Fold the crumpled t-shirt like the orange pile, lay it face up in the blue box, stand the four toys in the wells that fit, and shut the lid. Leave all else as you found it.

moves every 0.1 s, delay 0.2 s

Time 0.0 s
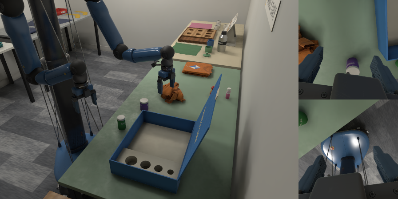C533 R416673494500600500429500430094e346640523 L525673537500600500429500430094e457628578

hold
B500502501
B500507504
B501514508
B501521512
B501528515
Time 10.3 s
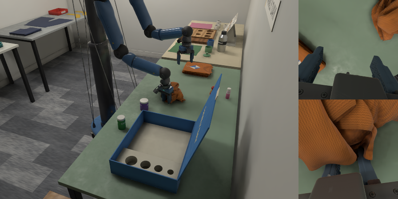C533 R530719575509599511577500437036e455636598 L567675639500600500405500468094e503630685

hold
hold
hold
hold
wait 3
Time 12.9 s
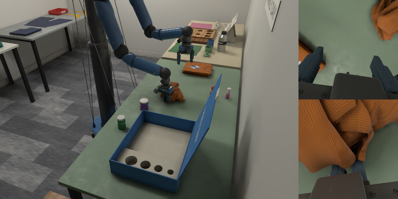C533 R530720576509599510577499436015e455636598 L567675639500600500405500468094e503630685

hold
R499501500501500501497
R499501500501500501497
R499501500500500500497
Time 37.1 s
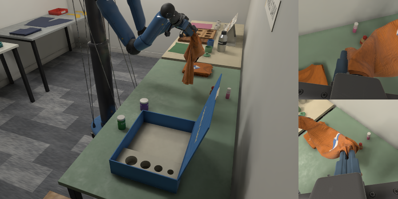C533 R562602575563565542554502416004e477621580 L593640654553560440423504436007e491637704

R499516486494503508500 L508474508507509505500
R499515486494504508500 L507473507506509505500
R499516487495504508500 L507473507506509506500
R499516488495503508500 L507472506507509506500
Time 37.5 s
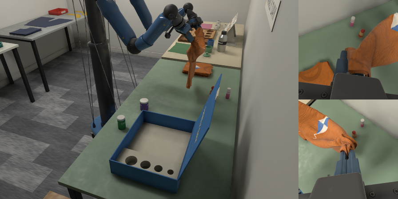C533 R562609570557575534550501414004e479620579 L597630658541569441416503446007e508630703

R499513490496503507500 L505477505506507505500
L502488502
hold
R499499500499500500500
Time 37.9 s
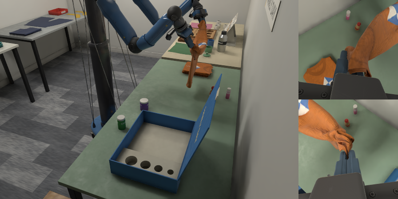C533 R561616563548584525545501411004e480619579 L600617661525579444409500459007e524621702

hold
L499500500500501500500
L500500500
hold
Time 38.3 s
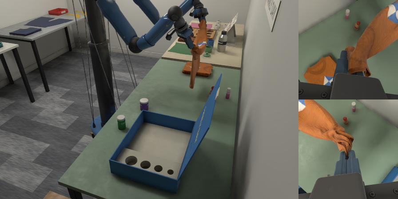C533 R561617563547585524545500411004e481618579 L600616661525579444409500459007e524620702

hold
hold
hold
hold
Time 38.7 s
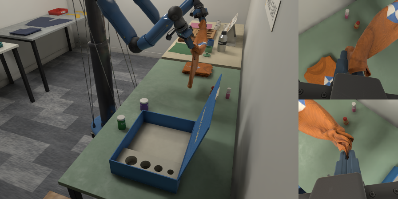C533 R562617563547585524545500411004e481618579 L601616661524579444408500460007e524620702

hold
hold
hold
hold
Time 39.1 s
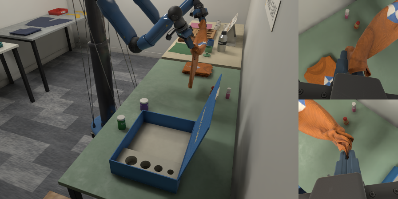C533 R561617563547585524545500411004e481618579 L600616661524579444408500460007e524620702

hold
hold
hold
hold
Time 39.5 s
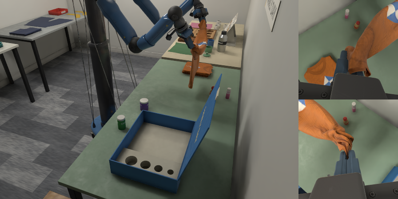C533 R561617563547585524545500411004e481619579 L600616661524579444408500460007e524620702

hold
hold
hold
hold
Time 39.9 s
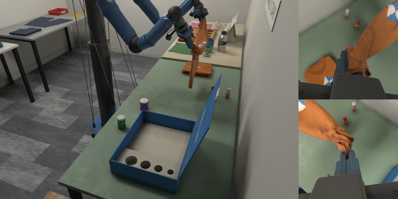C533 R561617563547585524545500411004e481619579 L600616661524579444408500460007e524620702

R510507496 L509507495501500500500
R519514493500501500500 L518514490502500501500
R521516492 L519517489502500501500
R520517492500502499500 L517518490502501501500
R516517493 L514518491503501501500
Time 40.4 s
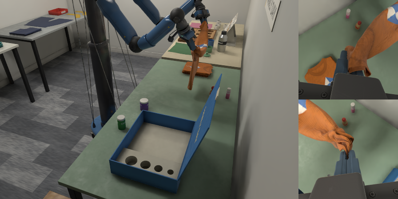C533 R565620562547585524545500411004e482617579 L604619659524580445408500460007e526619701

R512517495 L511517493
R509517496500501500500 L508517495502500500500
R507517497 L506517497503500501500
R505517498500502500500 L504517498503500501500
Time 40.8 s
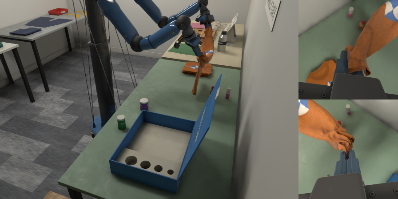C533 R573628559548585523543500410004e483616579 L611628654522582448408500461007e528616698

R502518499 L502518498502500501500
R499519500 L499519500
R496519501 L496519502
R494519502 L494519503
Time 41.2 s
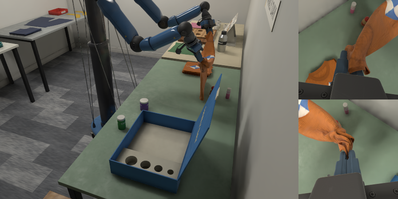C533 R576636558548585523542501409004e483617580 L613636653520585451408500461007e528616697

R491519504 L491520504
R490520504 L490520504
R489520504 L489520504
R488520504 L488520505501500500500
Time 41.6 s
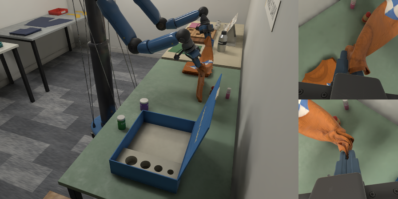C533 R573645559548585523542501409004e479621582 L611645654520585451408500461007e524620698

R487521505499500500500 L487521506
R485521506 L485521506
R483521507500500501500 L483521506
R481521507 L481521507501500500500
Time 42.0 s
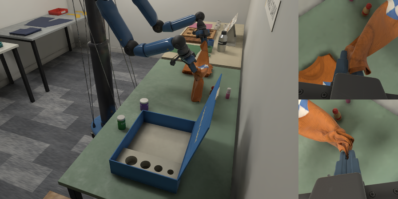C533 R568654560548585522542500409004e472626585 L606655656520585452408500461007e518625700

R480521508 L480521508
R479521509 L479521508
R478521509499500501500 L478521509
R478521509 L477521509501500501500
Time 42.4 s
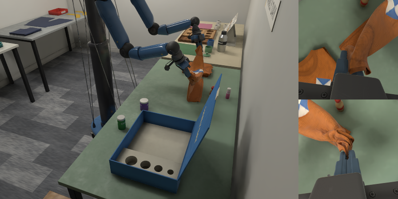C533 R560664564547585522542500409004e464631589 L598664659520586453408500461007e509630702

R477521509 L477521509
R476522509500500501500 L477522509
R477521509 L476521509
R477520509 L476521509
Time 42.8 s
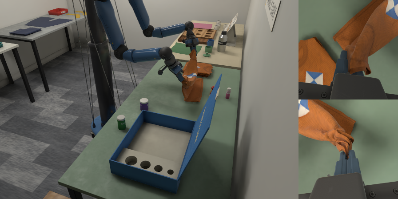C533 R550674568547586521542500409004e454636594 L588674663520586453408500461007e498635704

R477520509 L478520509501501501500
R478520509499500501500 L478520509502500501500
R478520508499501502500 L478520509
R478520508499501502500 L477520510502500501500
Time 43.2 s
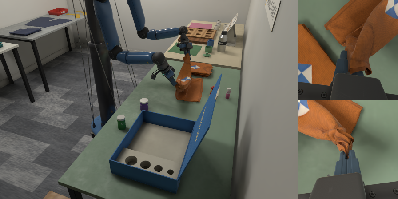C533 R540683572546586521542500409004e444639600 L577683667519587454408500462007e487638706

R477520508499500502500 L477520510
R477520509499500502500 L477520509502500501500
R477519509499500502500 L477519509502500501500
R476519509 L477519510
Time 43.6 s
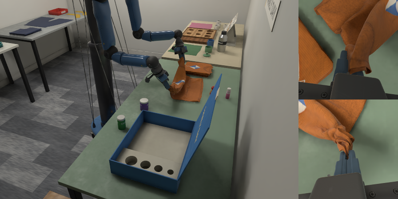C533 R531691575544588520541500409004e436640605 L569691671518588456408500461007e477640708

R476519509499500502500 L476519510502500500500
R476519509 L476519510502500501500
R476519509499500502500 L476519510502500501500
R475519510 L475519510502500501500
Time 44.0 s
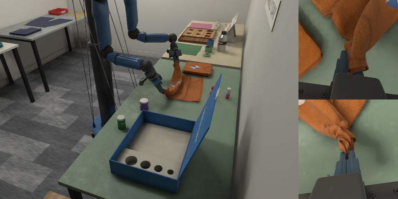C533 R519701579541589519542500409004e427640610 L557701676518589459408500461007e468640710

R475519510499500502500 L476518510502500501500
R475519509499500502500 L475518510502500501500
R477517509499500502500 L477517509
R486509506 L486510506501500500500
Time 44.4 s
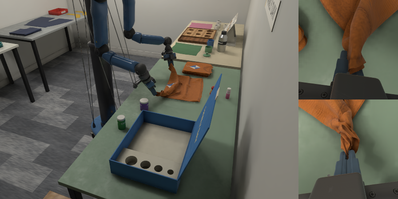C533 R508710584539591518542500409004e420639615 L546710680516591461408500461007e459640710

R495502502 L495503502
hold
hold
hold
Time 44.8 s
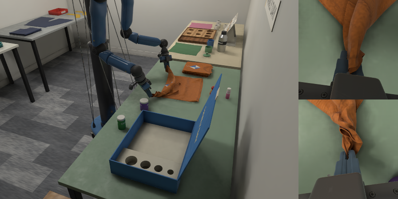C533 R502714586537591517542500409004e415639618 L539715683516591462408500461007e453639711

R500500500
L500499500
hold
hold
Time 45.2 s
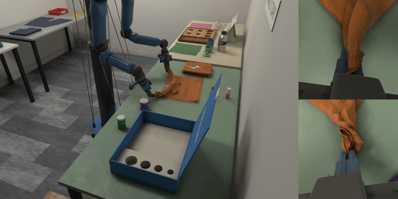C533 R502714586537591517542500409004e415639618 L539715683516591463408500461007e453639711

R500500500500500500512 L500500500500500500509
hold
hold
hold
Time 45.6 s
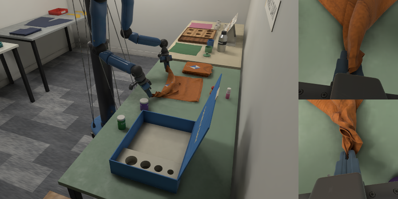C533 R502714586537591517542500409004e415639618 L540715683516591463408500461007e453639711

hold
hold
R500500500500500500517 L500500500500500500517
hold
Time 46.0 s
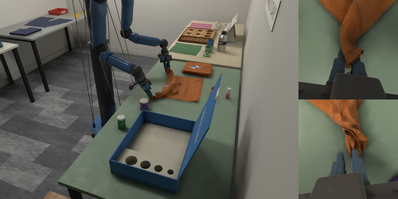C533 R502714586537591517542500409016e415639618 L539715683516591463408500461016e453639711

hold
hold
R500499500500500500517 L500499500500500500517
hold
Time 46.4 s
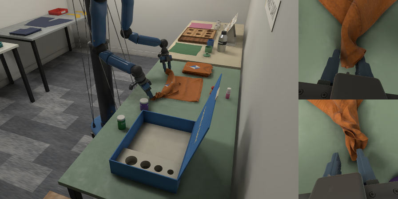C533 R502715586537591517542500409033e415639618 L539715683516591463408500461033e453639711

R500500500 L500500500
hold
R498495499500500500505 L499495505501500500505
R495485497500501501500 L496485514501500501500
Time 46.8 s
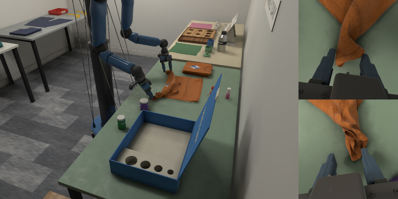C533 R502714586537591517542500409050e415639618 L539715683516591463408500461050e453639711

R492476497499501502505 L493476520502500501505
R491469497499500502500 L492469522502500501500
R493467497499499503500 L493467518503501501500
R498470499498497504500 L497470508505503502500
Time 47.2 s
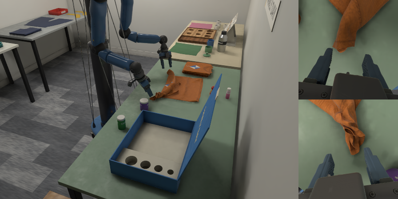C533 R499707585535592516541500409060e414638619 L537707689515592465408500461060e451639710

R503474501497496505500 L500474498506504502500
R508476502497496506500 L503476493506504502500
R511477504497496506500 L504477489506504502500
R514477506497496506500 L505477484506504502500
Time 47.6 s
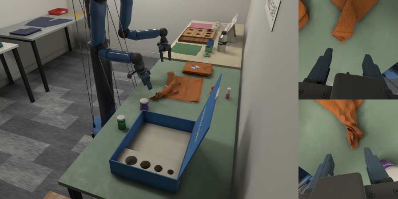C533 R499694585529595514545499411060e413638619 L536694692512595471406501465060e449638709

R517478507497496506500 L507478478505504503500
R521479508498496505500 L509479473505504503500
R526480510498496505500 L511481466506504502500
R530482511497496506500 L514482459506504502500
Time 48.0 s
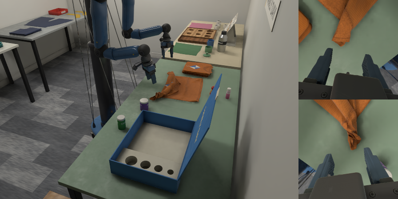C533 R504685587520597511550499413060e420640613 L538685685507597478404501470060e456639712

R526486509498496505500 L512485463504503502500
R513493505 L506492481502502501500
hold
hold
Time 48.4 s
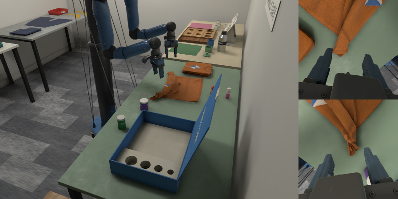C533 R516677592512599508555500417060e435640607 L544677669503599487403500476060e471640708

L498499501
hold
R505505501500500499497 L503505495500500500496
R514515504501501498500 L507515487499499500500
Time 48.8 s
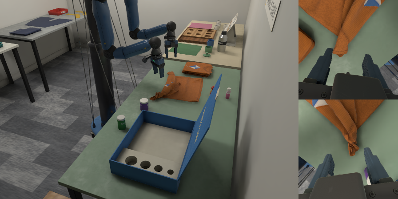C533 R516676592512599508555500417060e436640607 L544676668503599487403500477060e472640708

R521521507502502497500 L510522480499499500493
R523523508502502496500 L510524478500499500500
R522522508502502495494 L510524479500499500496
R521522508503502495500 L510523478499499499500
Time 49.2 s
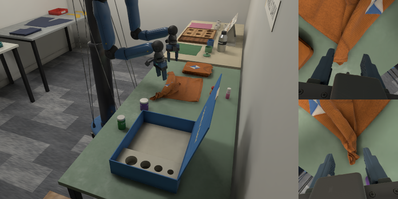C533 R523683594515598510554500416057e437640607 L547684662503599486403500476053e474640706

R522522508503502496497 L510523478499499499496
R522522508502502496500 L509523478499499500500
R522523508502502496497 L510523478499498500496
R522523508502502495500 L510523479
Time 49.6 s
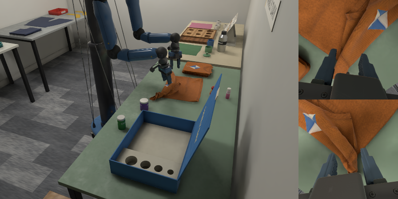C533 R533694598521597513551500414048e442639606 L551694652504599486403500474045e480639702

R522522508502502495497 L510523479500499500497
R522522508503502496500 L510522478
R517518506502501497500 L508518483499499499500
R508508503 L503508492
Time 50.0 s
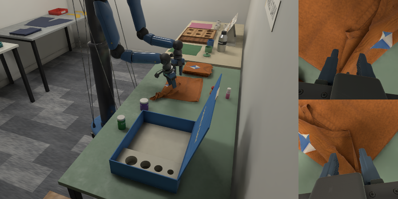C533 R543704602528595515549500413042e447638606 L556705642504599486404500472038e487637696

L500501498
hold
hold
hold
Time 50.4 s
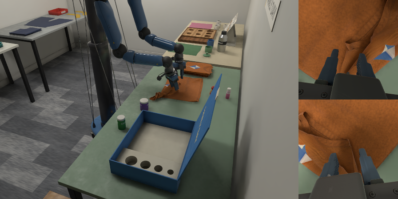C533 R547708603530594516548500412042e451637605 L558709639504599485404500471038e491636693

hold
R501500499
hold
hold
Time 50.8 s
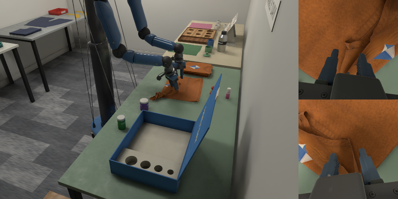C533 R546708603530594516548500412042e451638605 L557709639505599485404500471038e491636693

hold
R502505499 L504505500
R503510497500500500497 L507510500500500500497
R503512497 L507511499
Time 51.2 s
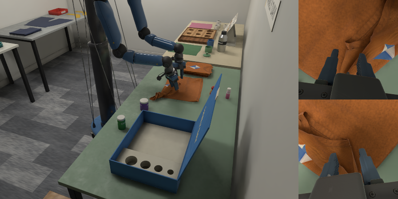C533 R547708602530594516548500412042e451637605 L558709639505599485404500472038e491636693

R503511498 L505510499
R501509499 L503509499
R500508499 L501508500
R499508501 L498508499
